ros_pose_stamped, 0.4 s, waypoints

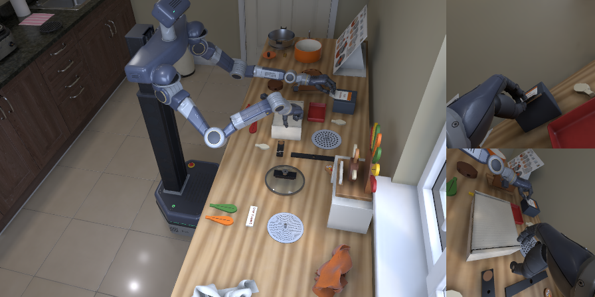R 619 -73 135, 4 7 -100, 54 84 8, 49, tips 15 15 124, 24 79 126, 7 79 125, -10 41 66, -21 39 60. L 796 264 87, 72 -4 -69, -69 6 -72, 0, tips 15 -42 123, 24 -55 126, 6 -55 123, -10 -40 63, -21 -39 57. Base. Camera 732 -1437 1279, -24 68 -69, 96 25 -8
right_pose: {position: {x: 0.6190, y: -0.0732, z: 0.1352}, orientation: {x: 0.282, y: 0.959, z: 0.039, w: 0.011}}
right_gripper: {position: 0.0485}
right_thumb: {thumb_x: 0.0154, thumb_y: 0.0153, thumb_z: 0.1240}
right_index: {index_x: 0.0235, index_y: 0.0790, index_z: 0.1255}
right_middle: {middle_x: 0.0065, middle_y: 0.0787, middle_z: 0.1248}
right_ring: {ring_x: -0.0099, ring_y: 0.0406, ring_z: 0.0660}
right_little: {little_x: -0.0213, little_y: 0.0394, little_z: 0.0595}
left_pose: {position: {x: 0.7958, y: 0.2638, z: 0.0867}, orientation: {x: -0.625, y: 0.675, z: -0.284, w: 0.272}}
left_gripper: {position: 0.0000}
left_thumb: {thumb_x: 0.0150, thumb_y: -0.0420, thumb_z: 0.1232}
left_index: {index_x: 0.0240, index_y: -0.0549, index_z: 0.1258}
left_middle: {middle_x: 0.0056, middle_y: -0.0552, middle_z: 0.1233}
left_ring: {ring_x: -0.0100, ring_y: -0.0402, ring_z: 0.0629}
left_little: {little_x: -0.0211, little_y: -0.0393, little_z: 0.0567}
base: {forward: 0.0000, left: 0.0000, turn_left: 0.000}

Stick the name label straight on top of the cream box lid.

right_pose: {position: {x: 0.6188, y: -0.0733, z: 0.1353}, orientation: {x: 0.282, y: 0.959, z: 0.040, w: 0.011}}
right_gripper: {position: 0.0478}
right_index: {index_x: 0.0238, index_y: 0.0791, index_z: 0.1253}
right_middle: {middle_x: 0.0066, middle_y: 0.0785, middle_z: 0.1248}
right_ring: {ring_x: -0.0099, ring_y: 0.0406, ring_z: 0.0658}
right_little: {little_x: -0.0214, little_y: 0.0388, little_z: 0.0589}
left_pose: {position: {x: 0.7810, y: 0.2640, z: 0.1283}, orientation: {x: -0.628, y: 0.673, z: -0.281, w: 0.272}}
left_thumb: {thumb_x: 0.0171, thumb_y: -0.0539, thumb_z: 0.1184}
left_index: {index_x: 0.0214, index_y: -0.0436, index_z: 0.1212}
left_middle: {middle_x: 0.0060, middle_y: -0.0504, middle_z: 0.1216}
left_ring: {ring_x: -0.0099, ring_y: -0.0402, ring_z: 0.0588}
left_little: {little_x: -0.0208, little_y: -0.0393, little_z: 0.0538}
base: {forward: -0.0007, left: 0.0001, turn_left: 0.000}
